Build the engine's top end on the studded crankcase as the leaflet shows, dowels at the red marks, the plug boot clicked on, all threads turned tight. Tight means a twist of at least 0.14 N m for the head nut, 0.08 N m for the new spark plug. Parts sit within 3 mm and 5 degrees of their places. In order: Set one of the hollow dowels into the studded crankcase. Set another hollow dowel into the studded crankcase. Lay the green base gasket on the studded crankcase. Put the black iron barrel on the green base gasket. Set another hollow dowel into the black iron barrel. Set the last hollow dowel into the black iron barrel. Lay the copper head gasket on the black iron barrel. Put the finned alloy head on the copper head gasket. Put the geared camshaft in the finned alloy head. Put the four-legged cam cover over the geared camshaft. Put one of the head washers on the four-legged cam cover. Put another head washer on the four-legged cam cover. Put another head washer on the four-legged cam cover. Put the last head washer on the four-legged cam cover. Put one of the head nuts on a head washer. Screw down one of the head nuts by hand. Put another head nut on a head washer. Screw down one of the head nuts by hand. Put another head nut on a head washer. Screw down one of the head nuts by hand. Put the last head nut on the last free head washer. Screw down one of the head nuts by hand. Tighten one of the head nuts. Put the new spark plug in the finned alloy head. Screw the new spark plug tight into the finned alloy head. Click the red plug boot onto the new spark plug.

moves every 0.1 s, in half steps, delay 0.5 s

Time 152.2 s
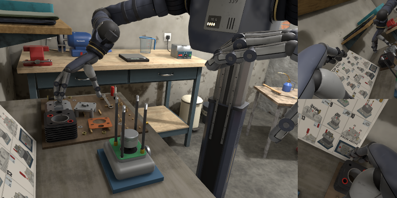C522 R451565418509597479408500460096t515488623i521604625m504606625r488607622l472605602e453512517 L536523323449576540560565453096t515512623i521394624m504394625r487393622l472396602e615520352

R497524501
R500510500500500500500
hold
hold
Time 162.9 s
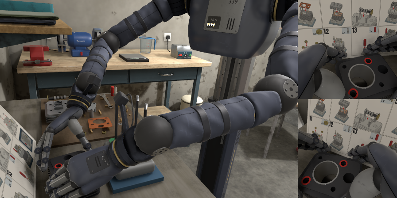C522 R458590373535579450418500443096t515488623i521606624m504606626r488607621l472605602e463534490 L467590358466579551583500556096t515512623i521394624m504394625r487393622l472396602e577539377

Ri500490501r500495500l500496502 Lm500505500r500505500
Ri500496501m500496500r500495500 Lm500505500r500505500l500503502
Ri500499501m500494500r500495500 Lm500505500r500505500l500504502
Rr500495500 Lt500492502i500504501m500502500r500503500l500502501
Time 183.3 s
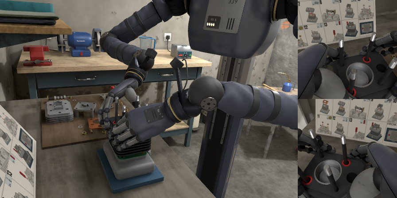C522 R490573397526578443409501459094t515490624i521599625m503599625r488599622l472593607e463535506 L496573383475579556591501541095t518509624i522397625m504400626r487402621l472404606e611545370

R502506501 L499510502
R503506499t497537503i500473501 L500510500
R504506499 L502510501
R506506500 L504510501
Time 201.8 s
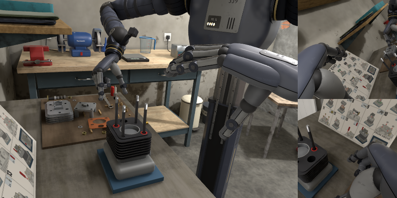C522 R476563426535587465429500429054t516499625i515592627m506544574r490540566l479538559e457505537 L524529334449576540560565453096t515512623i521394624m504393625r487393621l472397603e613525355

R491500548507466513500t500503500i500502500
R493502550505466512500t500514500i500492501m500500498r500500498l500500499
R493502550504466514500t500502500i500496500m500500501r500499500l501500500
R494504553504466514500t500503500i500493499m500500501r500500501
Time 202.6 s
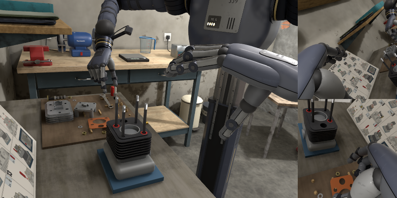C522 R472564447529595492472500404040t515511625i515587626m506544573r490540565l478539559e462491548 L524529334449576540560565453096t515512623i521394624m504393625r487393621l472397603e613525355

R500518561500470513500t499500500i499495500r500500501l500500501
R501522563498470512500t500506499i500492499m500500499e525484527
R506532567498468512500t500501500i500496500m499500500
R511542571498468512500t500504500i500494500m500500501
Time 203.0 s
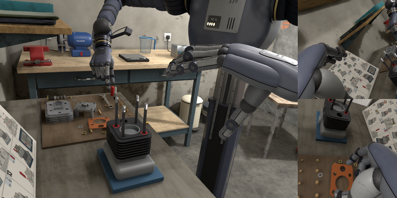C522 R470565459520598499496500400030t516518624i515581626m506544573r490540565l479539559e466486555 L523529334449576540560565453096t515512623i521394624m504393625r487393621l472397603e613525355

R517556574496470511500m500500501
R520566571496472511500t500504500i500494500
R519568560497476510500t500504500i500496500
R515566547498482508500t500504500
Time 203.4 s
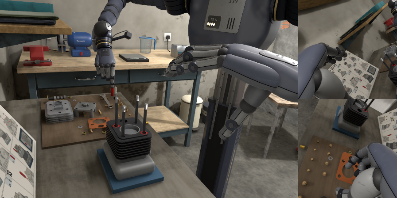C522 R470570472511599502519500402023t515520624i515574625m506544574r490540566l479539560e471481560 L523529334449576540560565453096t515512623i521394624m504393625r487393621l472397603e613525355

R509554526499490504500t500502500i500496499
R503538509t500510498i501489497m500500498r500500498l500500499
R499520502500498500500t500502500i499500500m500501500r499500500l501500500
Ri500503501m500500501r500500501
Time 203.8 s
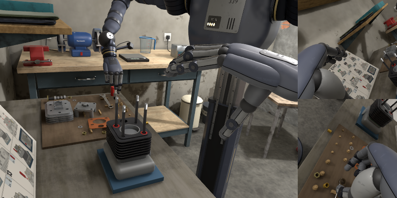C522 R474583488502600501539500408018t515523624i515569626m506543574r490540566l479539560e475479563 L524529334449576540560565453096t515512623i521394624m504393625r487393621l472397603e613525355

Rm500500501r500500501l500500501
Ri500502500
Rt500499500
hold
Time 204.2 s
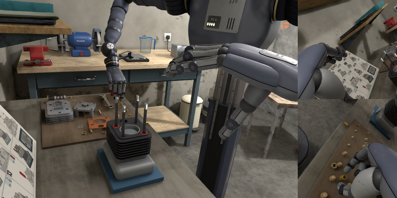C522 R475592493500600500545500411011t515527624i516563625m506543574r490540565l478539559e472483561 L523529334449576540560565453096t515512623i521394624m504393625r487393621l472397603e613525355

R499504497
R497512491
R496518486
R494520486
R495518490
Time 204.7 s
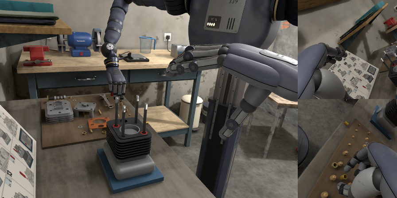C522 R475593493500600500545500411012t515528624i515566625m506544574r490540566l478539560e472483560 L524529334449576540560565453096t515512623i521394624m504393625r487393621l472397603e613525355

R497516491
R497512495
hold
R500500500
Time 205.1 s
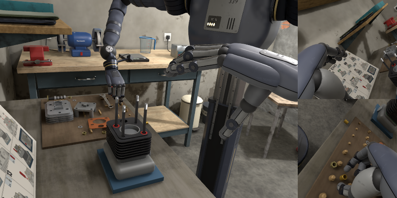C522 R474596491500600500545500411013t515527624i515566625m506544574r490540566l478539560e470485559 L524529334449576540560565453096t515512623i521394624m504393625r487393621l472397603e613525355

hold
Rt500505500i500496500
hold
Ri500496500
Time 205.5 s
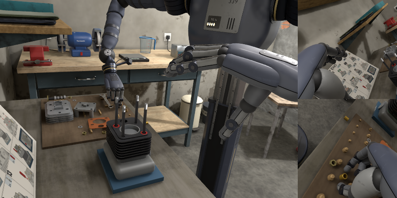C522 R474599489500600500545500411013t515527624i515566625m506544574r490540566l478539560e467488556 L523529334449576540560565453096t515512623i521394624m504393625r487393621l472397603e613525355

Rt500504500i500495500
Rt500504500
Rt500504500i501495500
Rt500504500i501495500
Rt500501499i500498499
Rt500505498i500495498m500500499r500500499l501500499
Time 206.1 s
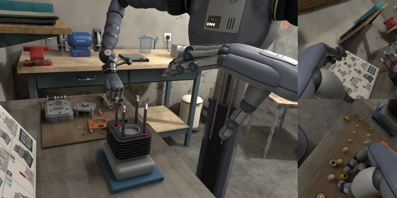C522 R474599489500600500545500411006t515532624i516563625m506544574r490540566l478539560e467488556 L524529334449576540560565453096t515512623i521394624m504393625r487393621l472397603e613525355

Rt501510496i501491496m500500497r500500497l501500497
Rt501510497
Rm500500497r500500497l501500497
Rm500500497r500500497l501500497
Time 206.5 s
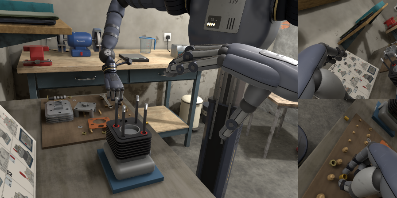C522 R474599489500600500545500411001t515535625i516559626m506544574r490540566l478539560e467488556 L524529334449576540560565453096t515512623i521394624m504393625r487393621l472397603e613525355

Rm500500497
Rm500500497r500500497l500500498
R501490498m500500497r500500497l500500498
R501474496500498500500
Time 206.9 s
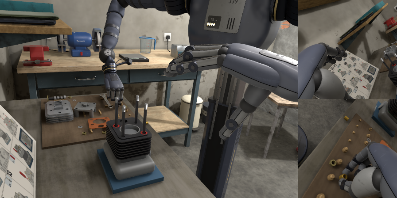C522 R474599489500600500545500411000t515536624i516557625m506544572r490540564l479539557e467488556 L523529334449576540560565453096t515512623i521394624m504393625r487393621l472397603e613525355

R505458483500494500500m500500497r500501498l500501498
R512452462500486500500
R518446443500478500500m500500497r500501498
R521442427500472500500
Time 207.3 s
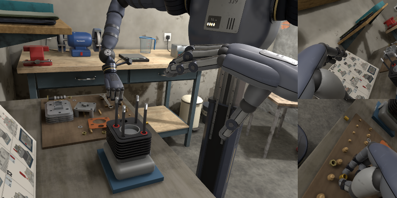C522 R474599489500600500545500411000t515536624i516557625m506544569r490540560l479539555e467488556 L524529334449576540560565453096t515512623i521394624m504393625r487393621l472397603e613525355

R521438419500470500500m500501498r499501499l500501499
R524438415500468500500
R527442414500468500500
R527444412500468500500r500502499l500501500
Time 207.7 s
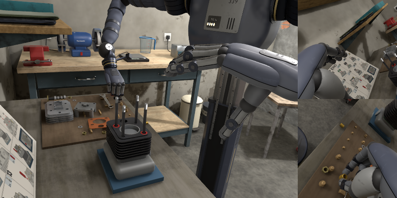C522 R475591485500600500550500413000t515536624i516557625m507544565r490541558l479540552e469486557 L524529334449576540560565453096t515512623i521394624m504393625r487393621l472397603e613525355

R526446410501466498500e454528419
R526448410501464498500e454520400
R526448410500464500500
R526450410498464499500
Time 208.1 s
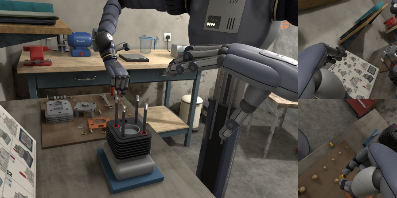C522 R479578468500600500568500427000t515536624i516557625m507545563r490541556l478541551e464490551 L523529334449576540560565453096t515512623i521394624m504393625r487393621l472397603e613525355

R528450410498464499500
R528450410500464500500
R529450408500464500500
R529452408500464500500e501490375
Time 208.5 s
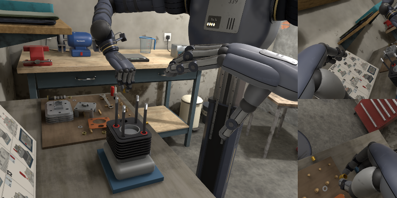C522 R484568451500600500583500444000t515536624i516557625m507545563r490543556l478542551e454496533 L524529334449576540560565453096t515512623i521394624m504393625r487393621l472397603e613525355

R529456406500464500500e513486372
R528464404500462500500e525484367
R530474403500462500500
R531486401500464500500
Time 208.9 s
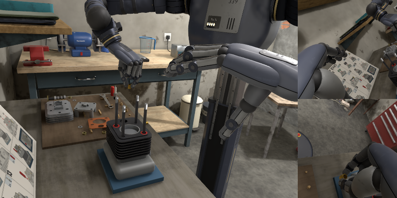C522 R490556431500600500595500469000t515536624i516557625m507545563r490543556l478542551e448498508 L523529334449576540560564453096t515512623i521394624m504393625r487393621l472397603e613525355

R528496410498466499500
R523504427497472501500
R516512450499482502500
R508522473499490502500
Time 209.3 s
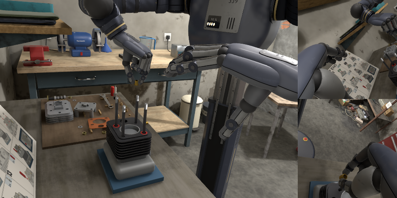C522 R497546408500600500600500500000t515536624i516557625m507545563r490543556l478542551e450495479 L523529334449576540560565453096t515512623i521394624m504393625r487393621l472397603e613525355

R503522490
hold
hold
hold
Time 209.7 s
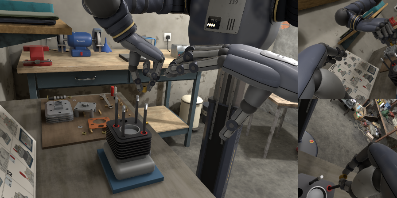C522 R503544388500600500597500525000t515536624i516557625m507545563r490543556l478542551e462496455 L524529333449576540560565453096t515512623i521394624m504393625r487393621l472397603e613525355

R500500500
R500504500501500498500
R498510499502500494500
R499516497e505508497
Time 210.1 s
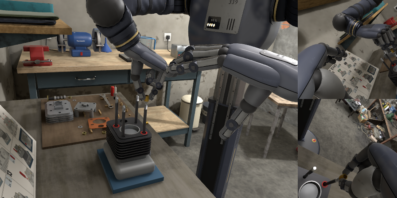C522 R504548385500600500596500529000t515536624i516557625m507545563r490543556l478542551e466497450 L524529334449576540560565453096t515512623i521394624m504393625r487393621l472397603e613525355

R499522497e504508499
R500522500504500501500e506504494
R503520499510500507500
R503518497517500512500
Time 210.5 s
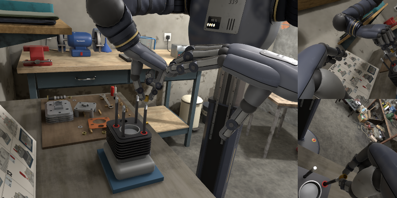C522 R504548385500600500596500529000t515536624i516557625m507545563r490543556l478542551e466498450 L524529334449576540560565453096t515512623i521394624m504393625r487393621l472397603e613525355

R504518495524500510500t502509497
R502518494525500508500
R501518496523500507500
R502528501515500507500
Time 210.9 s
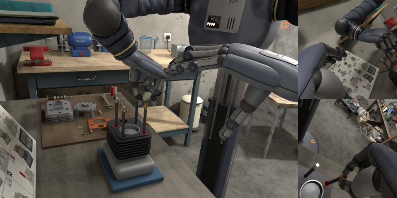C522 R504552385502600502596498529000t515536624i516557625m507545563r490543556l478542551e467499449 L523529334449576540560565453096t515512623i521394624m504393625r487393621l472397603e613525355

R501542503
R499550502502498501500
R499550502
R501540503
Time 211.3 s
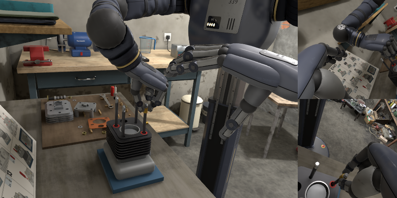C522 R504556384496599516596499529000t516536624i516557625m507545563r490543556l478542551e475500441 L524529334449576540560565453096t515512623i521394624m504393625r487393621l472397603e613525355

R501528503
R499516502
hold
Rt501505499i501496499
